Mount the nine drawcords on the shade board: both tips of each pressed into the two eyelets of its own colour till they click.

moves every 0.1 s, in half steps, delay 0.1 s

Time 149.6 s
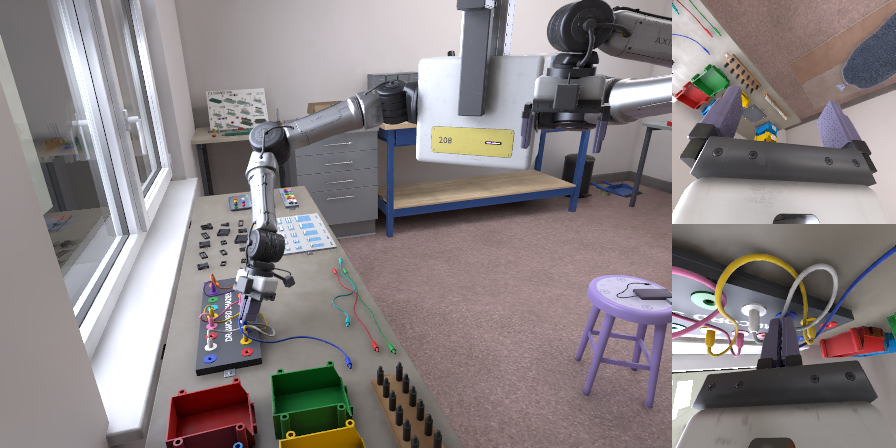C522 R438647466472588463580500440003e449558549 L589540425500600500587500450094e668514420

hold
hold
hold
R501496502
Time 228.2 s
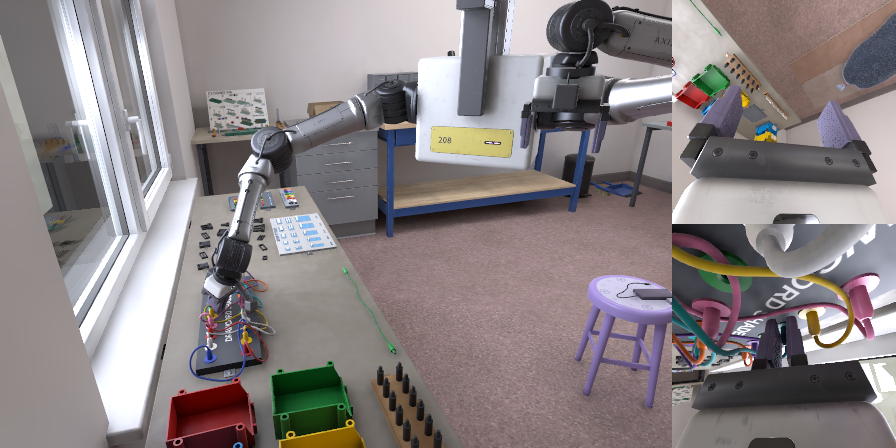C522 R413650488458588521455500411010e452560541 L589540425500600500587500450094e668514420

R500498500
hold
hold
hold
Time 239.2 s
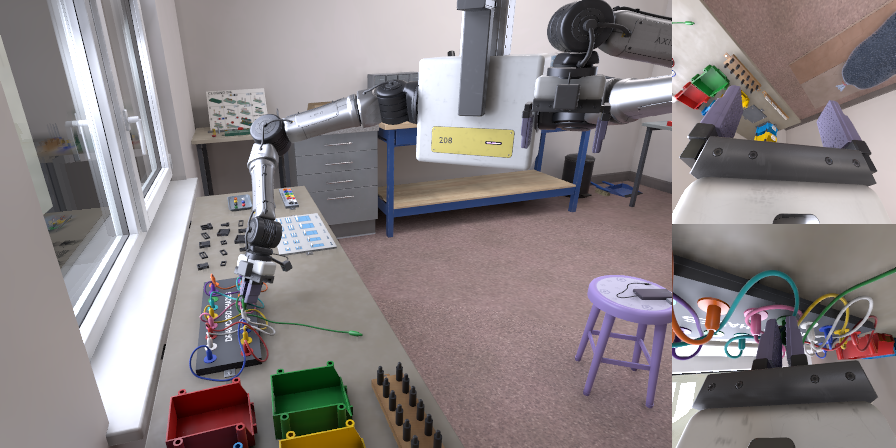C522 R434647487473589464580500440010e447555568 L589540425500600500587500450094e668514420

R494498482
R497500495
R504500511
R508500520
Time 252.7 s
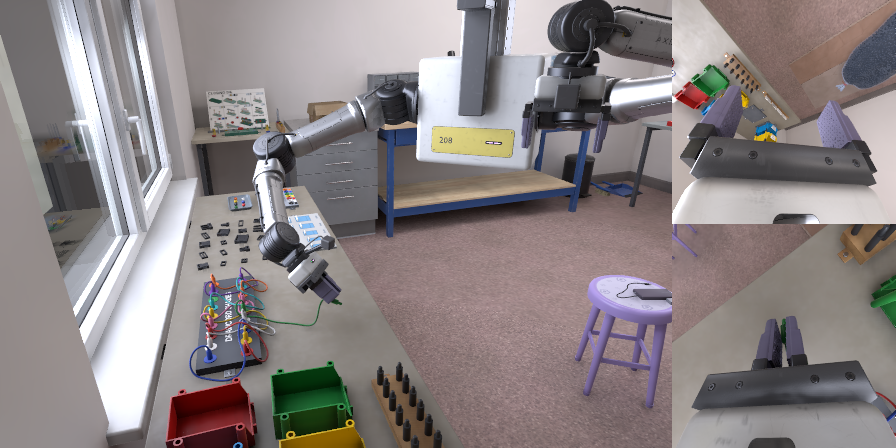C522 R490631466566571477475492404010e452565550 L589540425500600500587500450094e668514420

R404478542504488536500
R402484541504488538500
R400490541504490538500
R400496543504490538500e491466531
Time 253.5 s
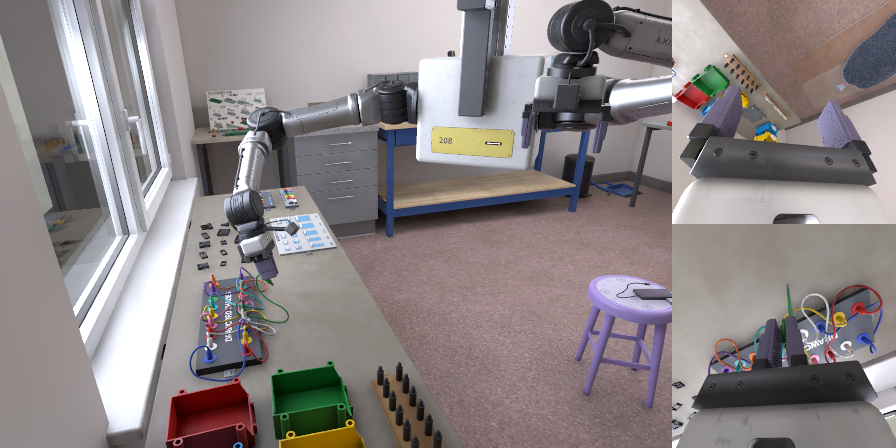C522 R449626483524596487497487401010e446549563 L589540425500600500587500450094e668514420

R402500541502490537500e498486526
R402500543502490537500e498488526
R404500542502490537500
R409502539504490538500
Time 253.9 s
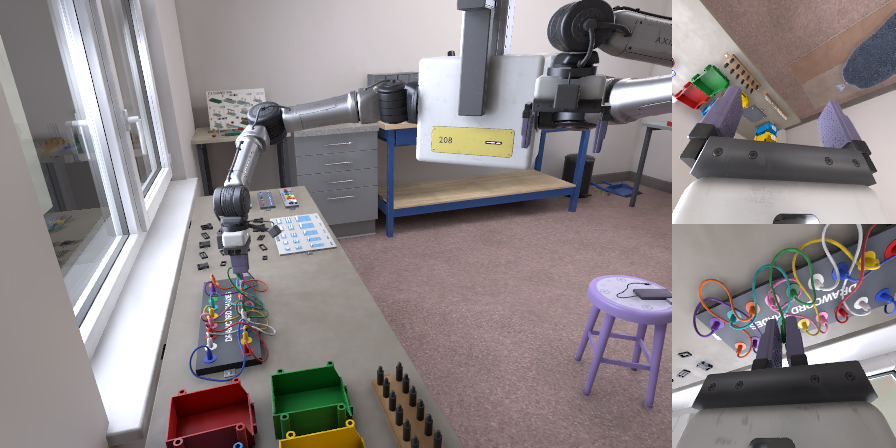C522 R429626492499599489507490401010e446546569 L589540425500600500587500450094e668514420

R420504535504490538500
R436514528504488538500
R451526524502488537500
R470544516502488537500
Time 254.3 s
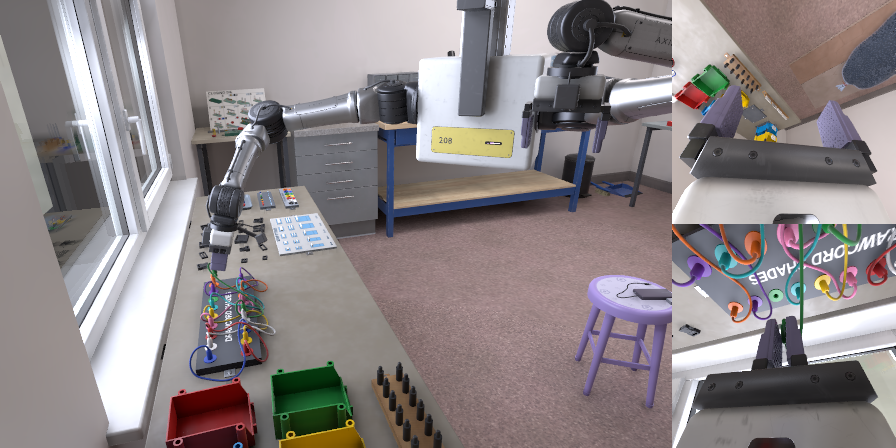C522 R414628499473596491517495402010e446545573 L589540425500600500587500450094e668514420

R484558509502490535500
R495562503501494523500e503524478
R500556502e503520478
R500544500
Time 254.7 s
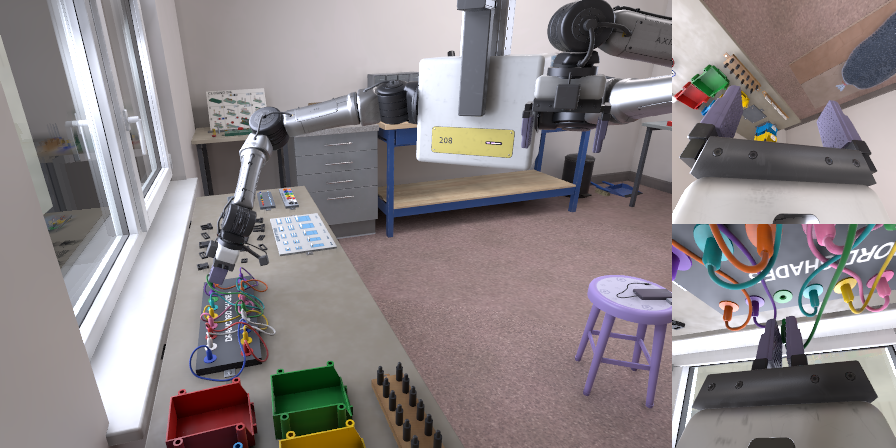C522 R411639501455589489523500403010e446550571 L589539425500600500587500450094e668514420

R500534502
R500520500
hold
hold
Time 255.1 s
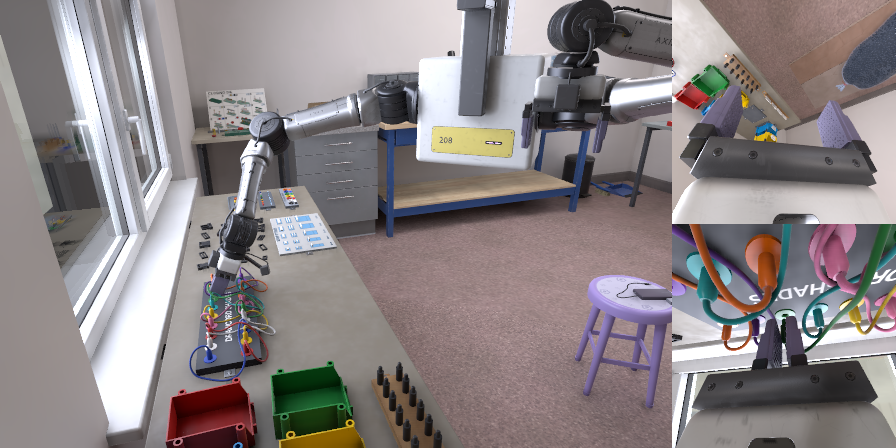C522 R411646501455589490523500403010e447553568 L589540425500600500587500450094e668514420

hold
hold
R500506500
R500512500
R502516500
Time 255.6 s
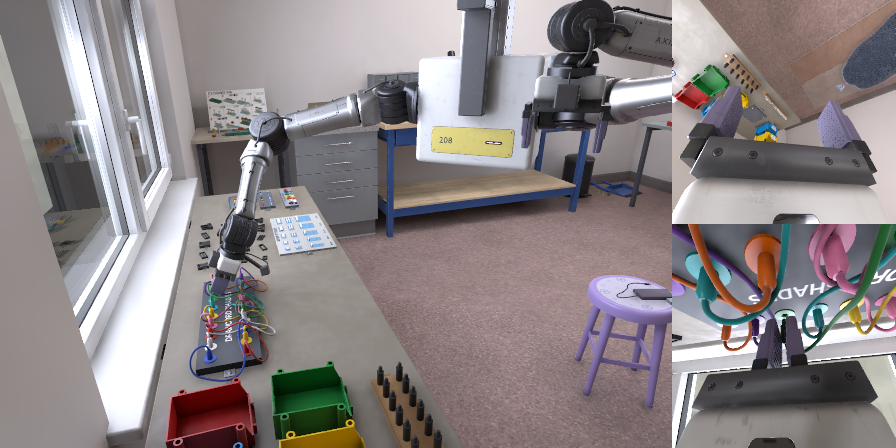C522 R410646501456589489523500403010e447553567 L589540425500600500587500450094e668514420

R504516501
R505518503
R508522508
R508524508
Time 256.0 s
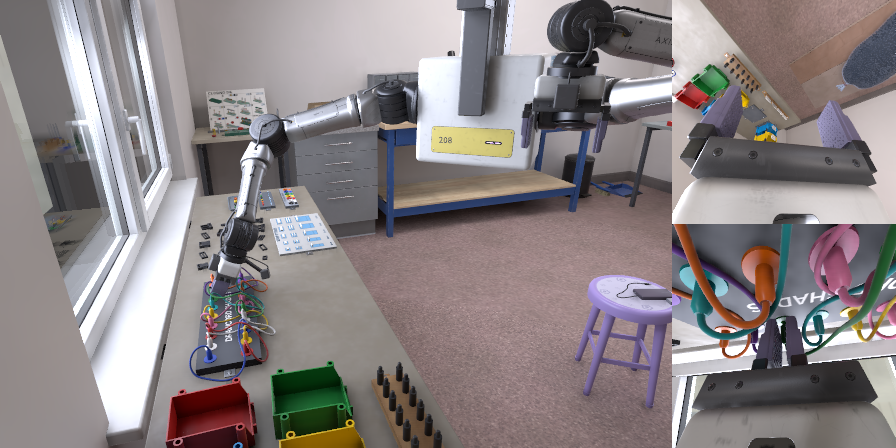C522 R410648501455589489523500403010e447555566 L589539425500600500587500450094e668514420

R510528510
hold
R510522510
hold
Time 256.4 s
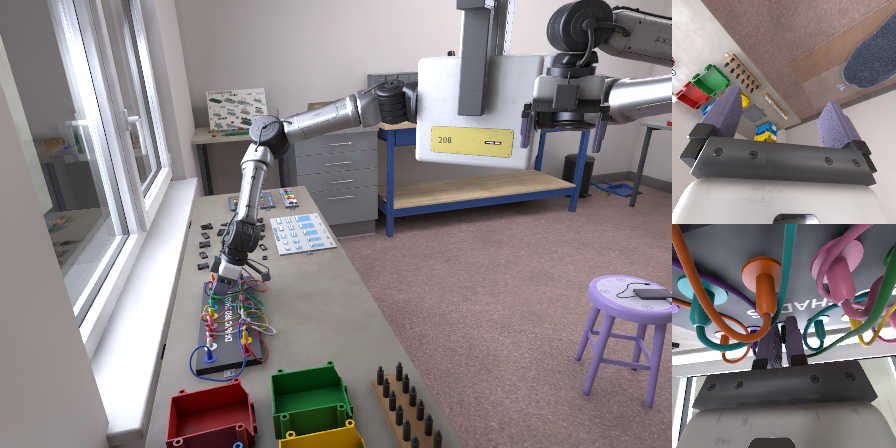C522 R410650501454588488523499403010e448556566 L589540425500600500587500450094e668514420

hold
R512526511
hold
R506514508
R501500502503500495516
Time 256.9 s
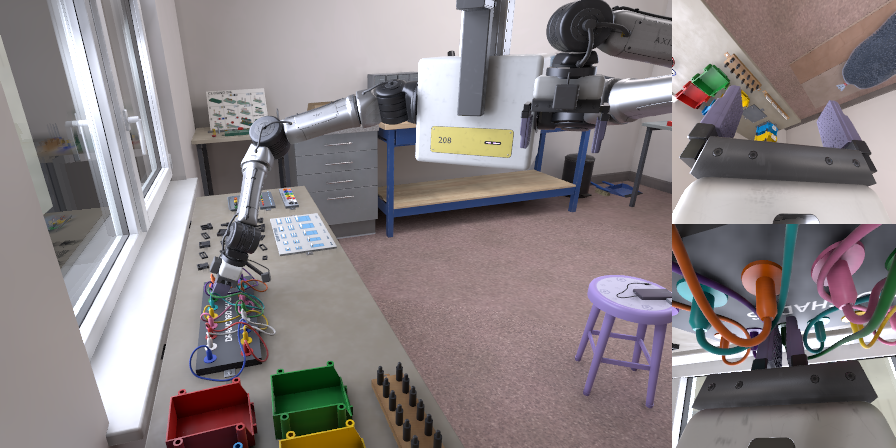C522 R411650501454588488523499403010e448556566 L589540425500600500587500450094e668514420

R501498502
R500498502502500499500
hold
R499498498
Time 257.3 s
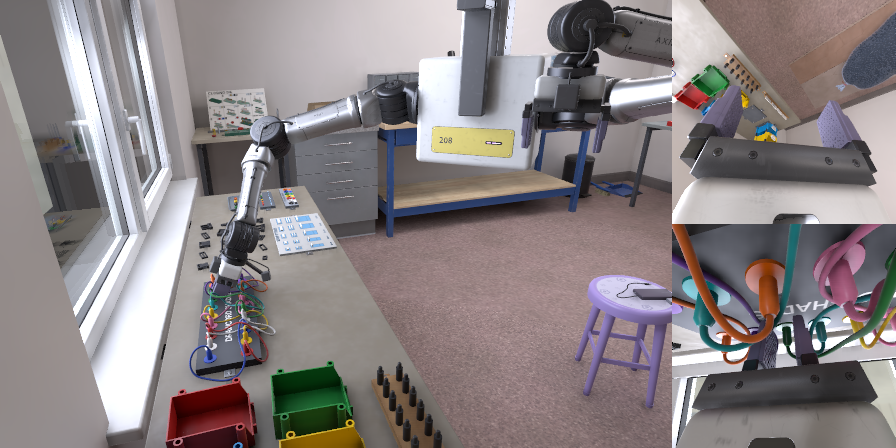C522 R411650501455589489523500403026e448556566 L589540425500600500587500450094e668514420

hold
R504496501
R513474505
R525448508
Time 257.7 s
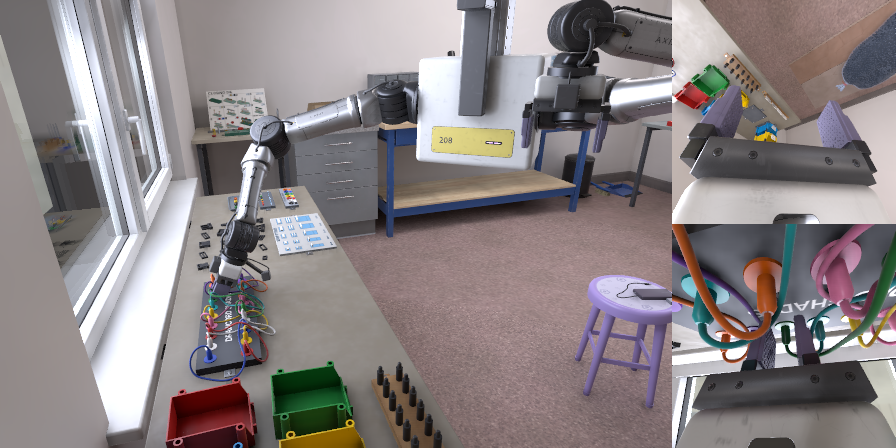C522 R411649501455589490523500403026e447556566 L589539425500600500587500450094e668514420

R535428508e493458539
R542422512
R553430529
R564444550
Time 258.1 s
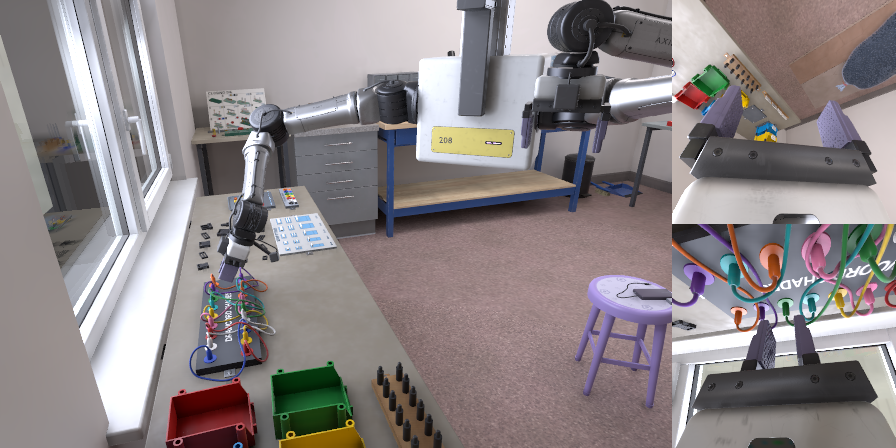C522 R419634503455589489523500403026e446548574 L589540425500600500587500450094e668514420

R570454563
R572454564
R570454563
R570454561
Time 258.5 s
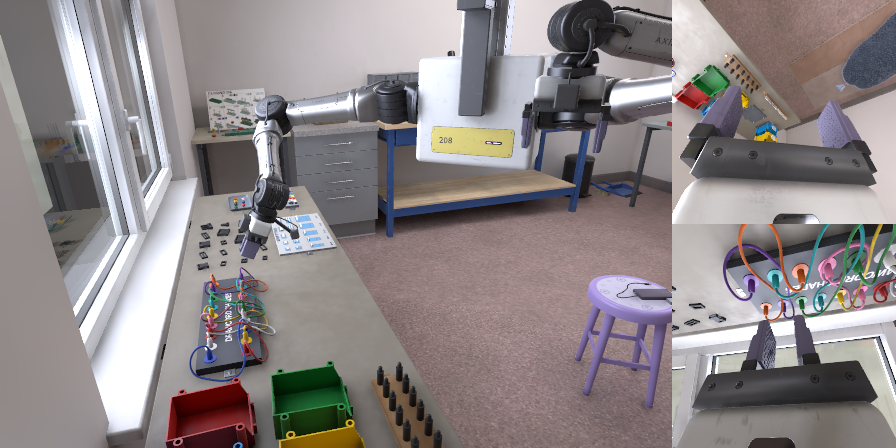C522 R433624515455589489523500403026e448543589 L589540425500600500587500450094e668514420

R572454564
R572454564
R570454563
R565458558
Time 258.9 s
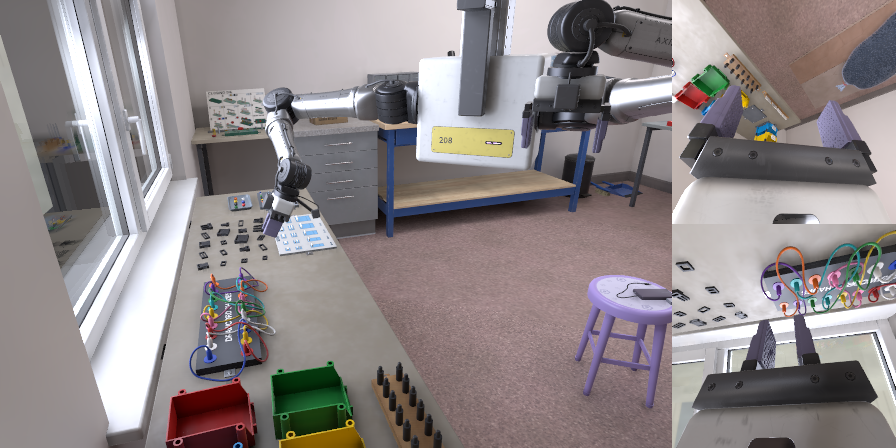C522 R447614528455589489523500403026e453539604 L589540425500600500587500450094e668514420

R543474537
R517490514
hold
hold
